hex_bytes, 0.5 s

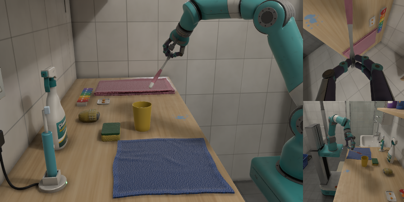R 76 174 1091, -31 73 61, -84 -51 18, 5, tips 0 -10 122, 10 9 123, -10 9 123. Camera 443, 0 32 95, 100 0 0

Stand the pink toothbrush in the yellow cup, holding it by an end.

A66AED66C5AD67A286FFF800800800800800800800800800
